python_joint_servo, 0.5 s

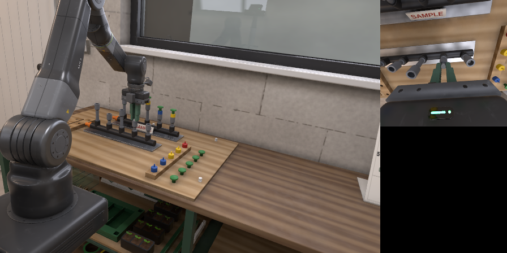R joints -15 39 82 0 59 16, 573 73 128, 0 0 -100, -1 -100 0, 12. Torso joints 478. Base. Camera -348 -562 508, 87 36 -34, 41 -91 10
arm.servo_j([-0.267, 0.682, 1.439, 0.002, 1.023, 0.275])
arm.gripper.move(0.012)
torso.move(0.478)
base.move(0.000, 0.000, 0.000)

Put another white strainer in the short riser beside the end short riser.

arm.servo_j([-0.268, 0.682, 1.438, 0.002, 1.025, 0.275])
arm.gripper.move(0.025)
